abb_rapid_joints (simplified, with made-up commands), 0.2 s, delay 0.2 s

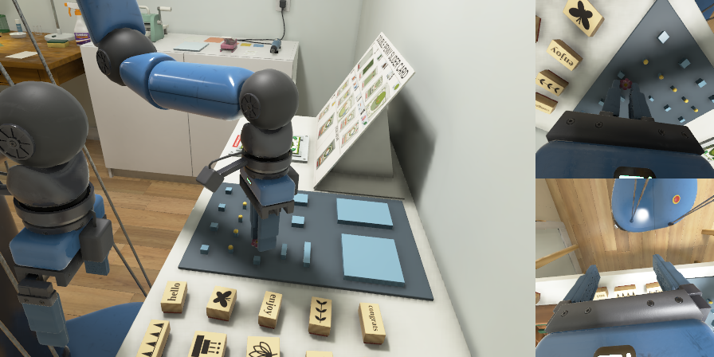R joints 0 -30 130 0 -105 0, 230 -217 869, -9 0 -100, 0 100 0, 94. L joints -37 16 82 0 -97 62, 444 -59 849, 0 0 -100, -43 90 0, 19. Torso joints 741. Base. Camera 461 -508 1226, -3 86 -52, 100 6 4
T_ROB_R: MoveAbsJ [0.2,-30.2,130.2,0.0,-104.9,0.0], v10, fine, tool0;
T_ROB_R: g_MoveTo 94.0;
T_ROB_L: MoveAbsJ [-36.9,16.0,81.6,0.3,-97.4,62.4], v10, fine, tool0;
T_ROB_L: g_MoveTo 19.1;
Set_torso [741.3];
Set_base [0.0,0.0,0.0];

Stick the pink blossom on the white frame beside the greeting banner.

T_ROB_R: MoveAbsJ [0.3,-30.1,130.1,0.0,-104.9,-0.1], v10, fine, tool0;
T_ROB_L: MoveAbsJ [-27.8,8.0,97.2,0.2,-105.3,53.5], v400, fine, tool0;
T_ROB_L: g_MoveTo 12.8;
Set_base [0.0,0.2,0.0];
